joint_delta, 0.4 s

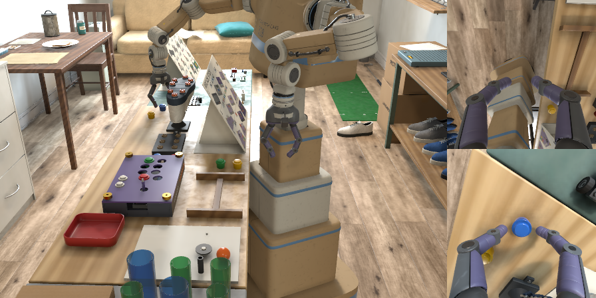R joints 81 58 -123 65 -50 11 -78, 358 -542 34, 0 0 -100, -100 -3 0, 46, tips 0 -31 146, 0 31 146. L joints 101 68 -114 137 -77 -8 -45, 246 367 163, 0 0 -100, 93 -37 0, 32, tips 0 24 146, 0 -24 147. Torso joints 590. Base. Camera 847 1433 749, -33 -84 -43, -93 38 -2

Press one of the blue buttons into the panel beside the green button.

R488497501493512499500501t500500500i500500500 L500500500500500500500501i500500500 B500500500
